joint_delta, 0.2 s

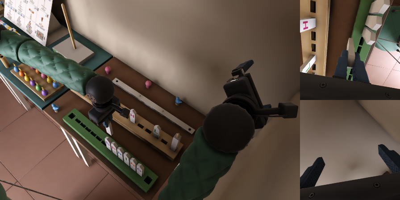R joints 14 10 11 137 14 -80 41, 705 -355 499, 95 -1 -32, -21 -77 -61, 110. L joints 48 33 -81 122 52 -95 -5, 514 17 148, 1 0 -100, -100 -1 -1, 11. Torso joints 901. Camera 257 -351 919, 47 33 -82, 63 -78 5

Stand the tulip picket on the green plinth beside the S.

R500500500499499500500500 L482504485523479498516489
